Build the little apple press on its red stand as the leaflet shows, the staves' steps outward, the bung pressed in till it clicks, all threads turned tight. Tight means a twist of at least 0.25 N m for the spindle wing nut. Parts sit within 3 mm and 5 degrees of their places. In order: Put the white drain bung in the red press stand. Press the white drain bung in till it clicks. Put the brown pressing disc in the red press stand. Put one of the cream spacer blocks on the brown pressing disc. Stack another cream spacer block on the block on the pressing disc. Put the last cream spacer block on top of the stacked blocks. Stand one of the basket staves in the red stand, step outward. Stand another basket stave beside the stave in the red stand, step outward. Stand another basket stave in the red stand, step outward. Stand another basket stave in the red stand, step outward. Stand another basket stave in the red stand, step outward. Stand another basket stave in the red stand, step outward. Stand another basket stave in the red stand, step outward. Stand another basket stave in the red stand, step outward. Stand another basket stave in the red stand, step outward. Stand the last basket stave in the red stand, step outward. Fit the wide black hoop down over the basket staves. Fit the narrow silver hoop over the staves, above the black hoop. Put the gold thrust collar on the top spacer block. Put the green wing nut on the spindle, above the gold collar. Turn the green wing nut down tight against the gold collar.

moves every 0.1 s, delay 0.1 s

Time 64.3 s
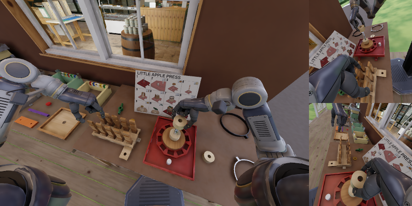C550 R527596307473593475432500573030t515516624i515575625m506545562r490543556l478542551e608603273 L436593308507597476404500472042t515492624i515414626m506457574r490460566l478461560e377582257

R500511499
R501513499500500500500
R501518499
R500524499
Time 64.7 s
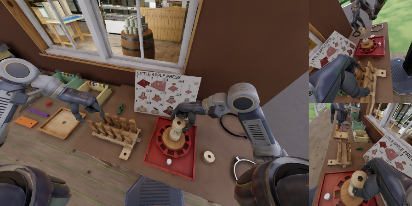C550 R527603307473593474432501573030t515516624i515575625m506545562r490543556l478542551e606608268 L436593308507597476404500472042t515492624i515414626m506457574r490460566l478461560e377582257

R500528498e490520477
R500530499e490519475
R500525499
R500518499
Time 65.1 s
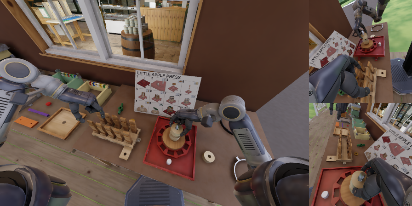C550 R527616307473593474432501573030t515516624i515575625m506545562r490543556l478542551e601617258 L436593308507597476404500472042t515492624i515414626m506457574r490460566l478461560e377582257

R500511499
R501506499t503521496
R501502499
hold
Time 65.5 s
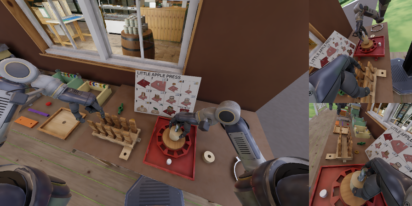C550 R527619307473593474432501573030t516515624i515575625m506545562r490543556l478542551e599619255 L436593308507597476404500471042t515492624i515414626m506457574r490460566l478461560e377582257

hold
R500500499t500511499i501489499
Rt499500500i500499500
Rt500499500i500501500
Rt500498500i500503500
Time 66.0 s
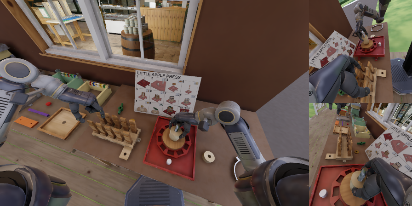C550 R527619307473593474432501573032t516514625i515576626m506545562r490543556l478542551e599619255 L436593308507597476404500471042t515492624i515414626m506457574r490460566l478461560e377582257

R501497499t500497500i500503500
R501493499t500493500i500508500m500499503r500499502l500499501
R500488499t499490500i500512500m500499506r500497504l501498505
R500482499r500499505l500499504
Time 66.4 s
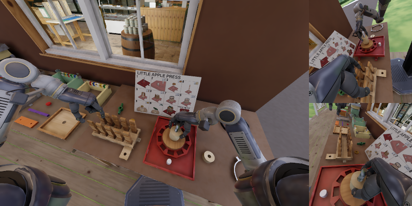C550 R527617307473593474432501573040t516509625i515583626m506544564r490542557l478541551e601617257 L436593308507597476404500472042t515492624i515414626m506457574r490460566l478461560e377582257

R501473499m500500506r500499503l501498504
R501466499m500500506r500500502l501499504
R503464498500498500500r500500502l501500504
R506465496500495500500r500500502e514471524
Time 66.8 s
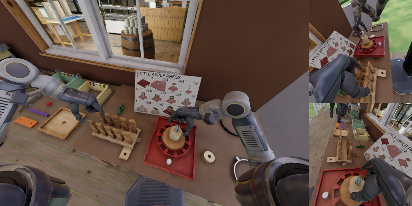C550 R527604307474593475432500573050t515502624i515590626m506544572r490541562l479539557e606608269 L436593308507597476404500471042t515492624i515414626m506457574r490460566l478461560e377582257

R512471494501491499500m500500501r500500502
R518480492502486499500r500500502l500500501
R524491489502480499500r500500502e508492496
R529500487503476498500e514489485
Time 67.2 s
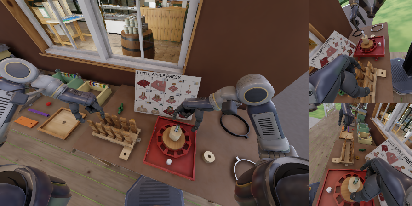C550 R533593304480594473420500560050t515502624i515590626m506544574r490541564l479539559e611600271 L436593308507597476404500472042t515492624i515414626m506457574r490460566l478461560e377582257

R533507485503474498500r500499501e519485477
R534513484503473499500r500499501e519483473
R533518485504473500500e517483471
R532523485505474500500e514482472
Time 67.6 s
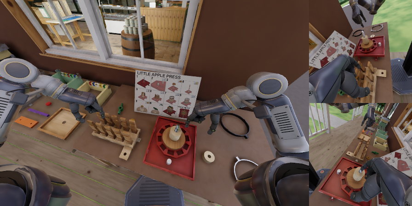C550 R548598297493596472403500524050t515502624i515590626m506544574r490540566l479539560e619593259 L436593308507597476404500471042t515492624i515414626m506457574r490460566l478461560e377581257

R530530486505475500500e513483471
R529534486504476500500e511482474
R529536486504476500500e509480478
R528538487504477501500e508478482
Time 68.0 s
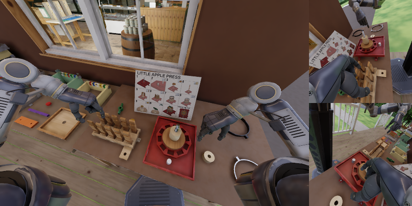C550 R562612292503597477401500486050t515502624i515590626m506544574r490540566l479539560e624586247 L436593308507597476404500471042t515492624i515414626m506457574r490460566l478461560e377581257

R524539489504480501500e507479487
R520541490503483501500e505484492
R515542492502488500500e502493496
R510541495502492500500e499505498
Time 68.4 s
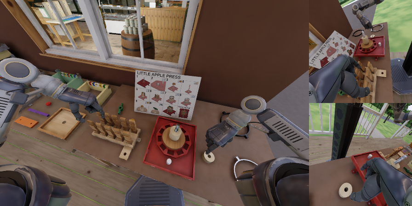C550 R573630287507598483409499459050t515502624i515590626m506544574r490540566l479539560e626579243 L436593308507597476404500471042t515492624i515414626m506457574r490460566l478461560e377581257

R505536497502495501500e496512501
R501529498501498500500
R500521499
R499513499
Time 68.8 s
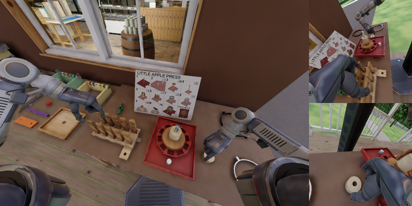C550 R575645286508598484412500453050t515502624i515590626m506544574r490540566l479539560e624584243 L436593308507597476404500472042t515492624i515414626m506457574r490460566l478461560e377582257

R500506499
hold
hold
hold
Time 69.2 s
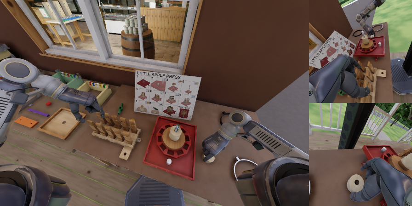C550 R575648286508598485412500453050t515502624i515590626m506544574r490540566l479539560e624585243 L436593308507597476404500472042t515492624i515414626m506457574r490460566l478461560e377582257

hold
R499499500
hold
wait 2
R501504499t500505500i500496500
